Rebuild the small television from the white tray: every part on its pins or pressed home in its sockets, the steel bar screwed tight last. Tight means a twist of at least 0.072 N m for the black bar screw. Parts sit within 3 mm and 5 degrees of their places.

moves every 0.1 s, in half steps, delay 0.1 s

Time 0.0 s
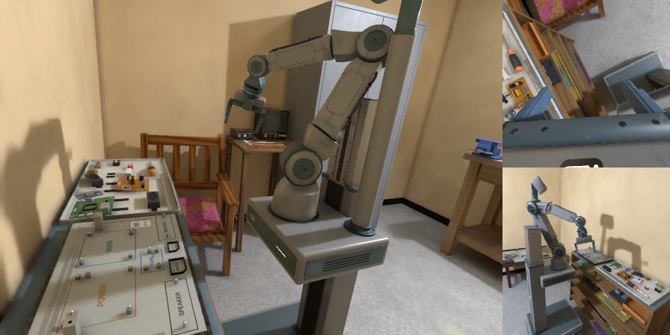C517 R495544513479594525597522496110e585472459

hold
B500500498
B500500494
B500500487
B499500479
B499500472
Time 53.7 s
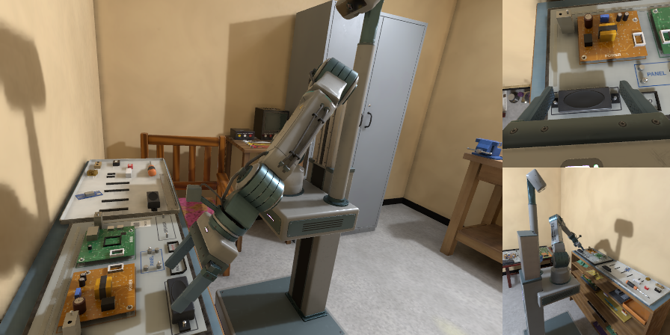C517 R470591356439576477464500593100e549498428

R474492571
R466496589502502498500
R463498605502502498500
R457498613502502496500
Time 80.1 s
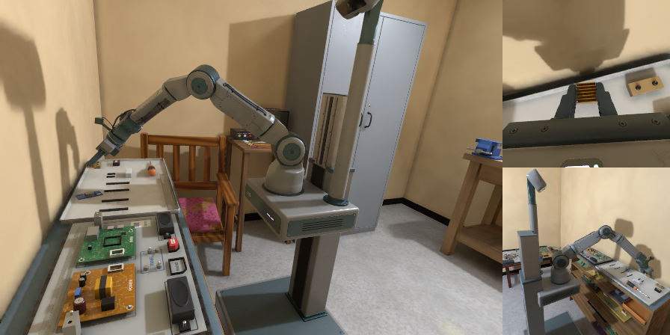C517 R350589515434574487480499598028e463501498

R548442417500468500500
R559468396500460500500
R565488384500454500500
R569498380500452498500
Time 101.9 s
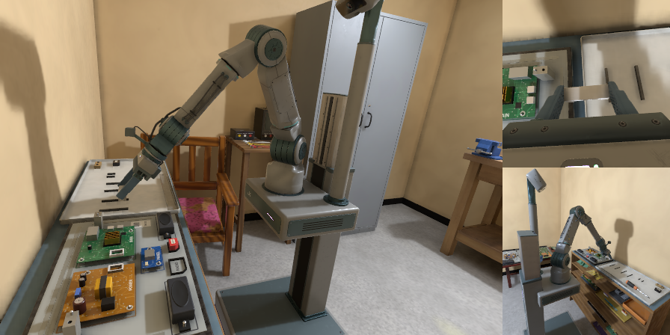C517 R415585430440577477465500594065e510477461

R541500379
R541498379
R541498379
R543500381
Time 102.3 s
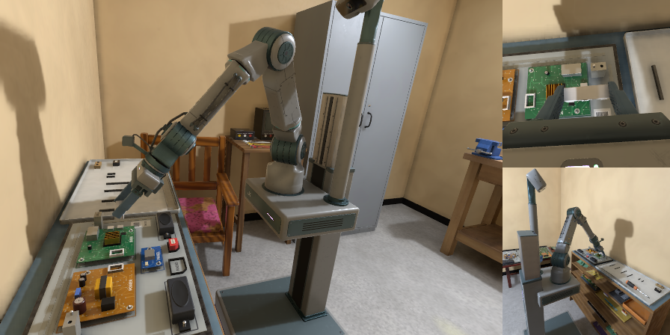C517 R424585404440577477465500594065e514480453

R539500389
R535500399
R528504417
R522514433e511528462
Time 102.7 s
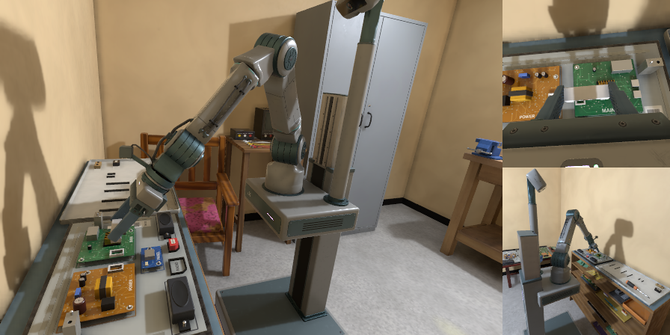C517 R432586383440577477465500594065e514485446

R515524458e513528462
R507532480e509524470
R502522496e504514482
R500508500e502506492
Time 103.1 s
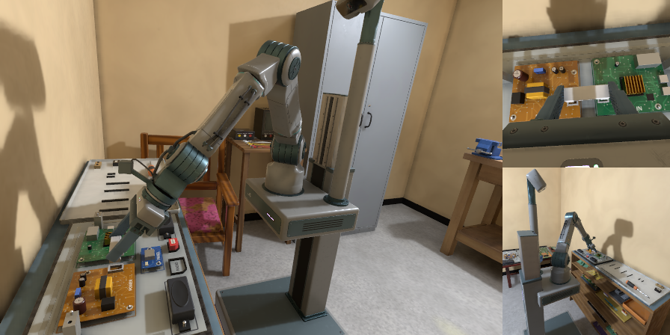C517 R434591377440577477464500593065e516490440

R500500500
hold
hold
R500502502500500502500
R500504502
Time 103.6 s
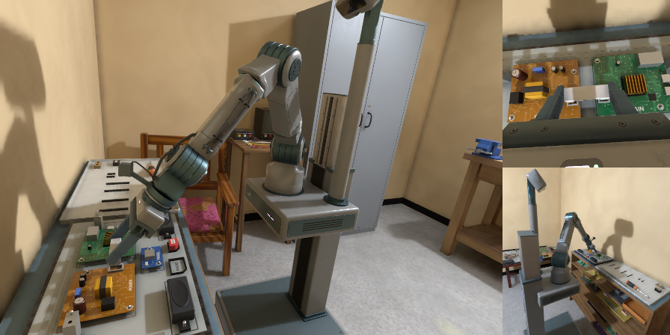C517 R434591377440577477464500593065e517490439

R502508502500500502500
R500508502
R500510500
R500510500
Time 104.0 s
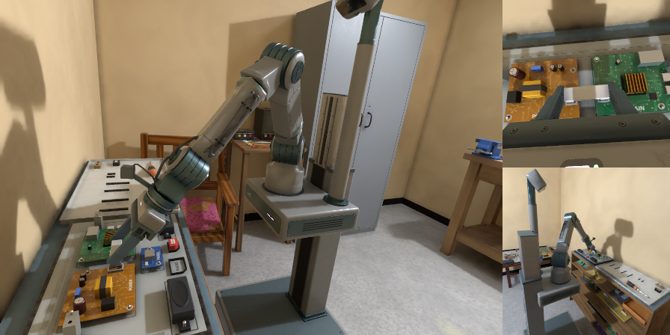C517 R434593377439576477464500593065e518491438

R500510500
R500510500
R500512500
R500516500
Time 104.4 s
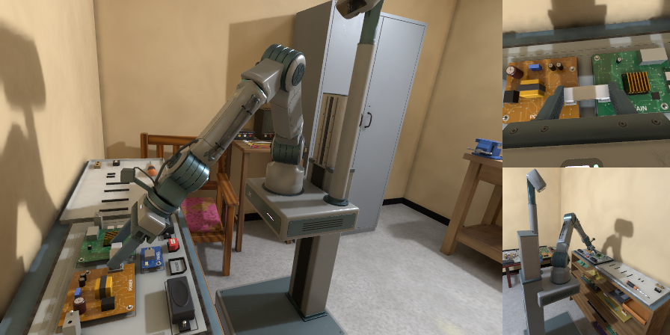C517 R434594377439576476464500593065e518492437

R500516500
R500518500
R500522500
R500526500
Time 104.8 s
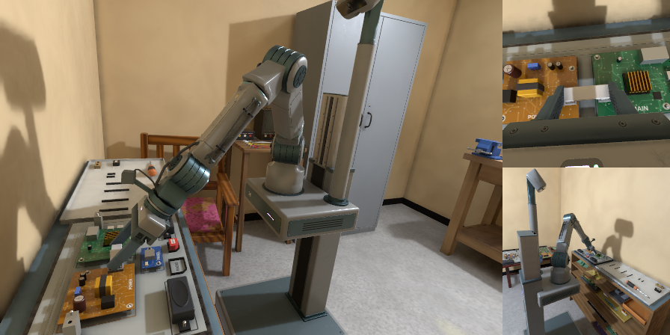C517 R434595377438575476464501593065e519493435

R500502500500500498500
R500502500500500498500
hold
hold
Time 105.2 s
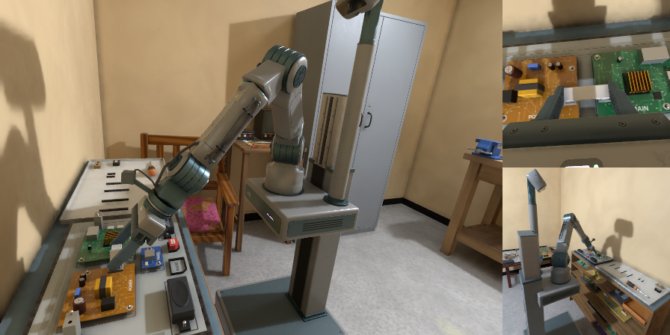C517 R434595377439575476464500593065e519493436

hold
hold
R500502500500500498512
hold
hold
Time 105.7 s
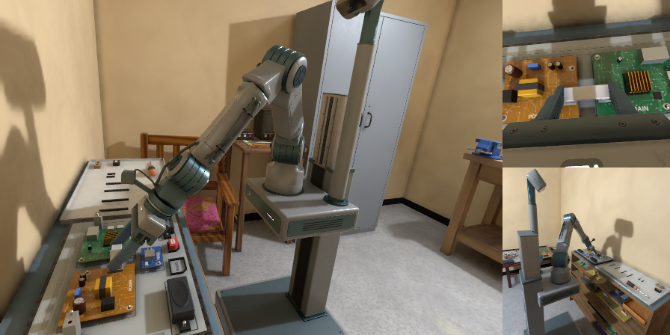C517 R435595377439576476464501593077e519492436

hold
R500492502
R498472504
R496456510500500500500
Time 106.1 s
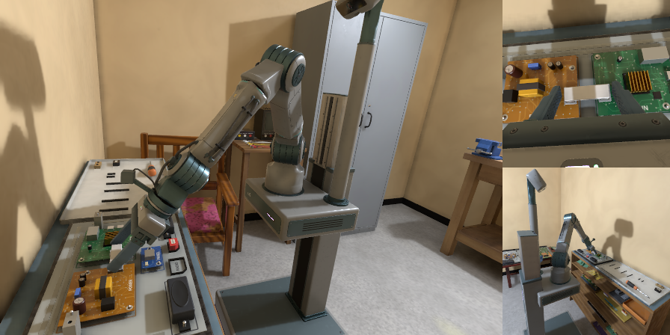C517 R434593377439576476464500593077e518491438

R489458526
R481472547
R474488567
R466496585500500502500
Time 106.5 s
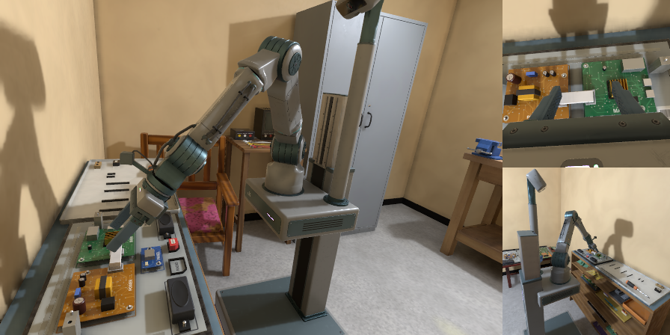C517 R431587386439576477464500593077e516485445

R461498601
R457500613500500502500
R453498621498500502500
R453498621498500504500
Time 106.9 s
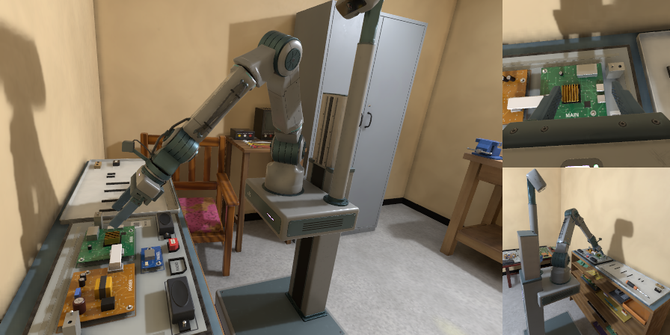C517 R421586409438575476464500593077e517482449

R451498623e490502500
R451498623500502504500e472502511
R449496625498502504500e462502517
R451498623498500504500
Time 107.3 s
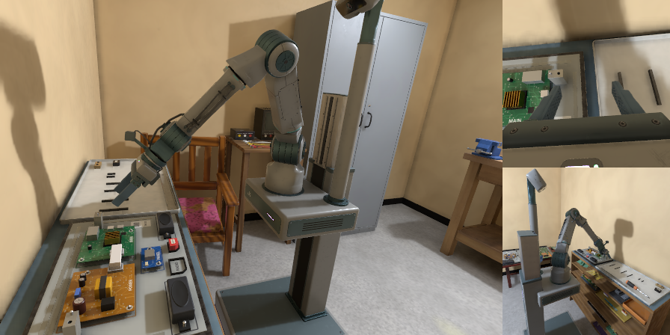C517 R412586432436573476465500594077e515482449

R451498621
R451498623500500502500
R451498623
R453500621
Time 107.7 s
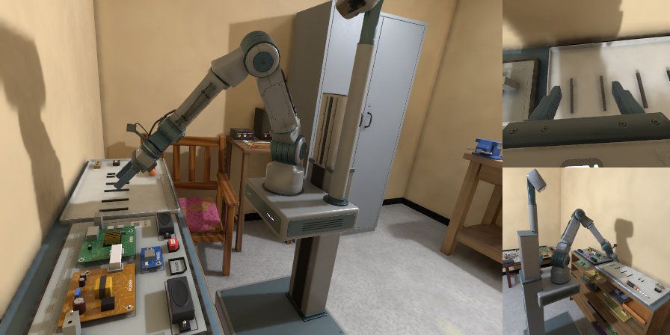C517 R400585462435571475464500593077e501484457

R451500621
R453500623e433522540
R453500623e433526540
R453500621502500498500e433530546
